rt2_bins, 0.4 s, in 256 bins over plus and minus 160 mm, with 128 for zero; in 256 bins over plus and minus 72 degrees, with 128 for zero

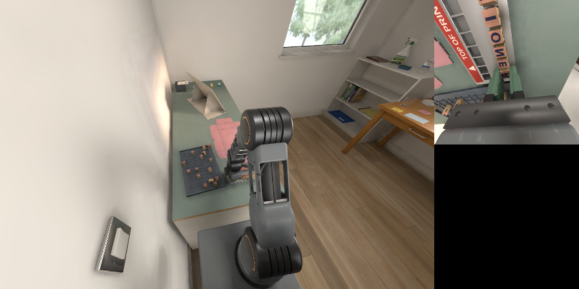R 421 -20 42, 1 0 -100, -100 -1 -1, 14. Base. Head -11 46. Camera 19 150 746, 68 -14 -72, -20 -98 0

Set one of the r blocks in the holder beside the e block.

0 128 128 124 128 128 128 190 128 128 128 128 128
